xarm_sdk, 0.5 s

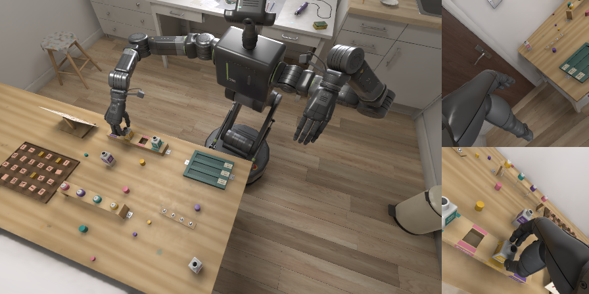R 566 -342 87, 0 -1 -100, 98 21 0, 34, tips 15 20 125, 24 69 126, 7 69 126, -10 43 56, -22 42 51. L 349 351 336, 0 0 -100, -100 0 0, 96, tips 15 12 123, 21 -106 124, 4 -106 125, -13 -107 122, -28 -104 102. Base. Camera 889 334 901, -48 -26 -84, -51 86 2
right.set_servo_cartesian([566.0, -342.4, 87.0, 179.9, 0.3, 101.9])
right.set_gripper_position(304)
right.move_thumb(15.1, 19.6, 124.6)
right.move_index(24.0, 69.1, 125.7)
right.move_middle(6.5, 68.8, 125.6)
right.move_ring(-10.4, 43.1, 56.2)
right.move_little(-22.1, 41.8, 51.2)
left.set_servo_cartesian([349.0, 350.8, 335.6, -179.9, 0.0, -90.0])
left.set_gripper_position(850)
left.move_thumb(15.1, 12.0, 123.1)
left.move_index(21.1, -105.7, 124.2)
left.move_middle(4.0, -106.2, 125.3)
left.move_ring(-12.5, -106.9, 121.5)
left.move_little(-28.1, -104.4, 102.2)
base.move(0.0, 0.0, 0.0)

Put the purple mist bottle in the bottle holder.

right.set_servo_cartesian([623.9, -336.8, 141.1, 180.0, 0.2, 100.8])
right.set_gripper_position(522)
right.move_thumb(15.1, 9.0, 124.6)
right.move_index(24.0, 83.6, 125.7)
right.move_middle(6.5, 83.3, 125.7)
right.move_ring(-10.4, 40.6, 63.8)
right.move_little(-21.4, 39.9, 56.7)
left.set_servo_cartesian([348.3, 350.9, 335.9, -179.9, 0.0, -90.0])
